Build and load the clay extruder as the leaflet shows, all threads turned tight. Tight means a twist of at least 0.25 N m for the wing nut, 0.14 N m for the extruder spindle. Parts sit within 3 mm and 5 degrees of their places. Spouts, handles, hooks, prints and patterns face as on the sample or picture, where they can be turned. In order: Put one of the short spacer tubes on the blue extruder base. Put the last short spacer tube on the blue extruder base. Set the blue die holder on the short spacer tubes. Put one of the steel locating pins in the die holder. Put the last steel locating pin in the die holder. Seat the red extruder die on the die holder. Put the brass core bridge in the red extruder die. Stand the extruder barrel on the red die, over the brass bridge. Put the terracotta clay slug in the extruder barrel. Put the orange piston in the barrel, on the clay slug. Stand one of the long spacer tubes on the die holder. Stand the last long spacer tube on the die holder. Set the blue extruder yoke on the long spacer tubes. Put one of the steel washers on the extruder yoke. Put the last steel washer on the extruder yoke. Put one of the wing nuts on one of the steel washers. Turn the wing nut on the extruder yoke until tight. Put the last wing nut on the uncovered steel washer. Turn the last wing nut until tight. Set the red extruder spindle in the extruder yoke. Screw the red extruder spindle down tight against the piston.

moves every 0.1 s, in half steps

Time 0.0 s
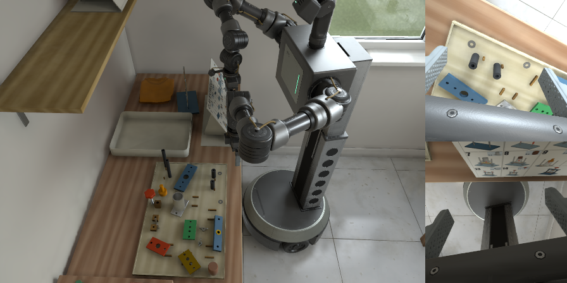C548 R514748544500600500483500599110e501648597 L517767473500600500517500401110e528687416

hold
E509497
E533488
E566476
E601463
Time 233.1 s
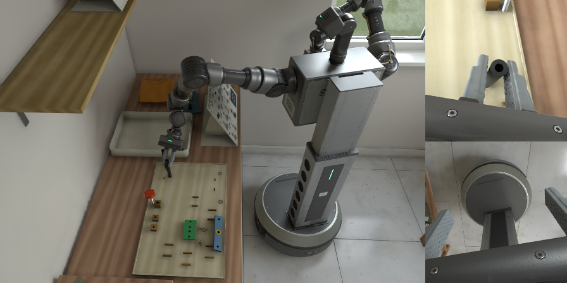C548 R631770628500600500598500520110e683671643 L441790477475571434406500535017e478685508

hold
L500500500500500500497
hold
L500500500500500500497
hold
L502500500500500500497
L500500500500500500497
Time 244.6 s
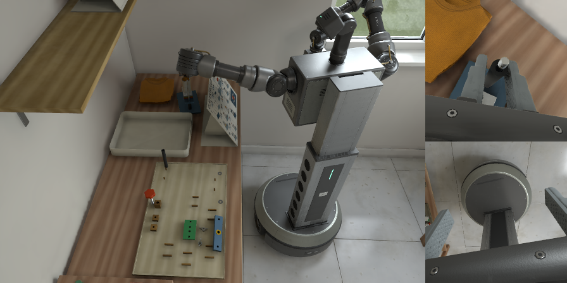C548 R631770628500600500598500520110e683671643 L452774633468571563590500544024e471691536

hold
L500498500
hold
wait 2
L500484500500500500508
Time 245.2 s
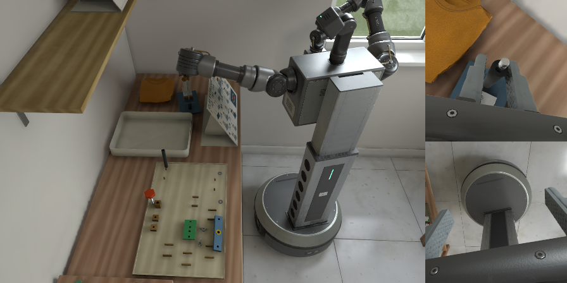C548 R631770628500600500598500520110e683671643 L452774633469571563590500544024e471691536

L500466500
L502442500
L502426498e519450488
L500408496e526440482
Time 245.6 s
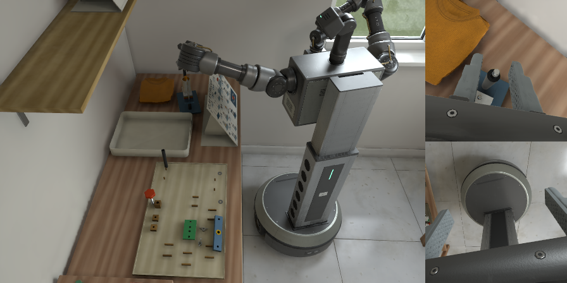C548 R631770628500600500598500520110e683671643 L452762633469571563590500544032e473685534

L495402485e527442471
L483428452e519470436
L472470415500502500500e511498409
L466510396e510514399
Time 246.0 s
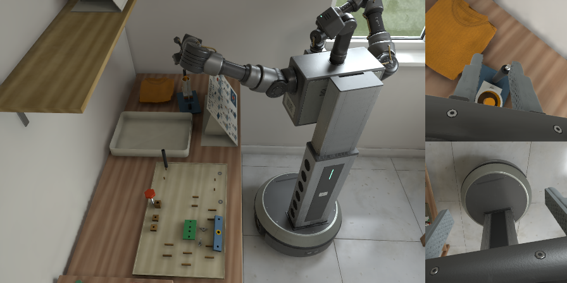C548 R631770628500600500598500520110e683671643 L449750622469571563590500544032e477678522

L465528392500502500500e516510405
L466538394500502500500e520506418
L468538398500502500500
L468542398
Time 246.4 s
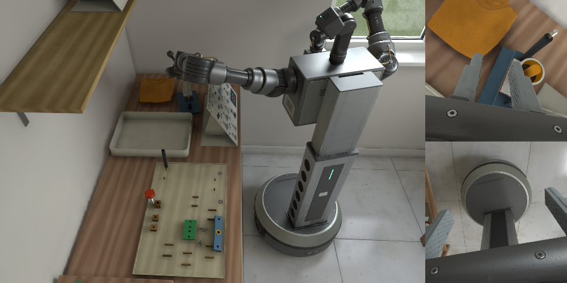C548 R631770628500600500598500520110e683671643 L443756604470570564590500543032e481679505

L466546396498502500500
L466550398
L466550400500502500500
L470552402500502500500
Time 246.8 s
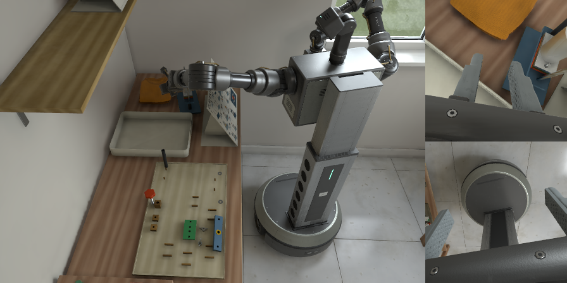C548 R631770628500600500598500520110e683671643 L435766581471571565591500541032e485681495

L471548409
L479540432
L486530458500502500500
L494516481
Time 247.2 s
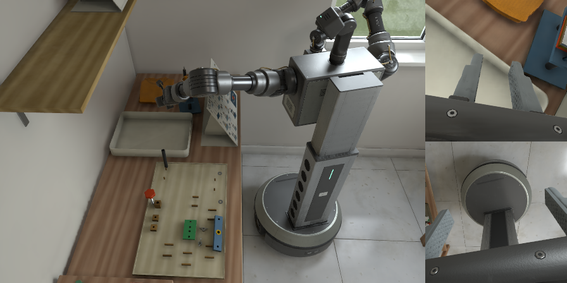C548 R631770628500600500598500520110e683671643 L431773569472571565592500540032e486684490

L499506494
hold
hold
hold
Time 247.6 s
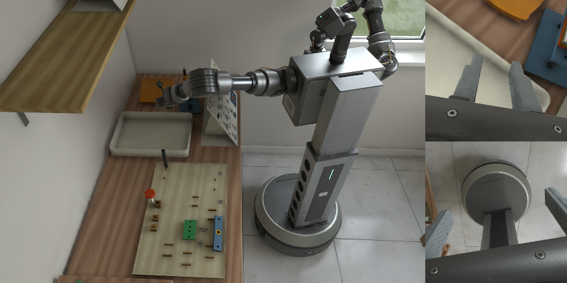C548 R631770628500600500598500520110e683671643 L431774568472571565592500540032e486684489

B498500505
B493500518
B485500536
R499498494 L499498492 B479499552
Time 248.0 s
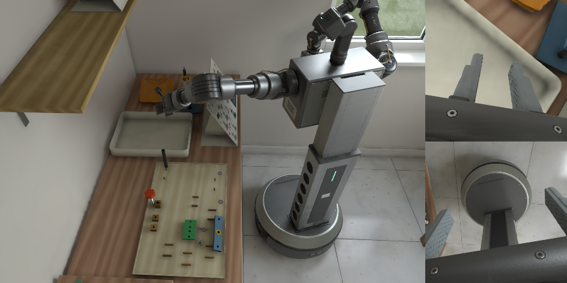C548 R625770625500600500596500527110e679671642 L430774552468571563589500546032e489684480

L498498488 B475499562
L500498490500498500500 B475498565
R500500500 B477499557
L503498505 B482499545
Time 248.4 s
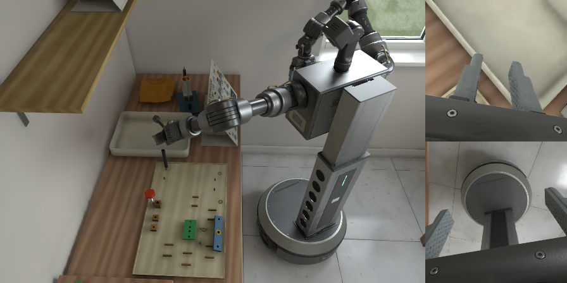C548 R611770611500600500590500544110e660671640 L433774504457571556579500562032e504684445

B488500526
R502500505 L499500508
L498502510
hold
